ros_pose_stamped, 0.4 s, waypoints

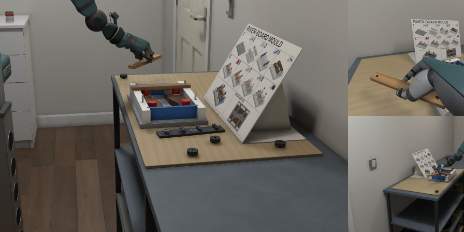R 185 -575 995, 54 -33 -78, -52 -86 0, 12, tips 15 27 125, 15 64 126, 7 44 66. Base. Camera -1585 -499 1405, 94 -10 -34, -10 -100 2
pose: {position: {x: 0.1849, y: -0.5746, z: 0.9955}, orientation: {x: 0.908, y: -0.253, z: 0.322, w: 0.090}}
gripper: {position: 0.0117}
thumb: {thumb_x: 0.0154, thumb_y: 0.0274, thumb_z: 0.1248}
index: {index_x: 0.0150, index_y: 0.0643, index_z: 0.1257}
middle: {middle_x: 0.0067, middle_y: 0.0439, middle_z: 0.0664}
base: {forward: 0.0000, left: 0.0000, turn_left: 0.000}

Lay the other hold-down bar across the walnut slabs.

pose: {position: {x: 0.1851, y: -0.5752, z: 0.9953}, orientation: {x: 0.908, y: -0.252, z: 0.323, w: 0.089}}
gripper: {position: 0.0000}
thumb: {thumb_x: 0.0163, thumb_y: 0.0332, thumb_z: 0.1235}
index: {index_x: 0.0155, index_y: 0.0581, index_z: 0.1241}
middle: {middle_x: 0.0066, middle_y: 0.0441, middle_z: 0.0660}
base: {forward: 0.0983, left: -0.0123, turn_left: -0.261}
